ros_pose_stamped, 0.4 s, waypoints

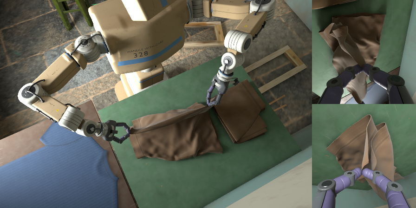R 400 -277 153, 20 58 -79, -77 59 23, 0, tips 0 -12 145, 0 4 146. L 459 121 244, 32 -37 -87, 91 -15 39, 0, tips 0 5 146, 0 -7 149. Base. Camera 635 -255 1159, -29 15 -94, 44 90 1
right_pose: {position: {x: 0.3997, y: -0.2774, z: 0.1531}, orientation: {x: -0.387, y: 0.864, z: 0.234, w: 0.222}}
right_gripper: {position: 0.0000}
right_thumb: {thumb_x: 0.0000, thumb_y: -0.0116, thumb_z: 0.1451}
right_index: {index_x: 0.0000, index_y: 0.0043, index_z: 0.1456}
left_pose: {position: {x: 0.4589, y: 0.1205, z: 0.2437}, orientation: {x: 0.757, y: 0.604, z: 0.009, w: 0.250}}
left_gripper: {position: 0.0000}
left_thumb: {thumb_x: 0.0000, thumb_y: 0.0054, thumb_z: 0.1459}
left_index: {index_x: 0.0000, index_y: -0.0071, index_z: 0.1489}
base: {forward: 0.0000, left: 0.0000, turn_left: 0.000}

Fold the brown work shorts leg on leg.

right_pose: {position: {x: 0.4227, y: -0.2803, z: 0.1429}, orientation: {x: -0.349, y: 0.882, z: 0.228, w: 0.217}}
right_thumb: {thumb_x: 0.0000, thumb_y: 0.0125, thumb_z: 0.1318}
right_index: {index_x: 0.0000, index_y: -0.0289, index_z: 0.1223}
left_pose: {position: {x: 0.4983, y: 0.1129, z: 0.2288}, orientation: {x: 0.779, y: 0.561, z: 0.059, w: 0.274}}
left_thumb: {thumb_x: 0.0000, thumb_y: -0.0206, thumb_z: 0.1297}
left_index: {index_x: 0.0000, index_y: 0.0341, index_z: 0.1197}
base: {forward: 0.0001, left: 0.0000, turn_left: 0.000}
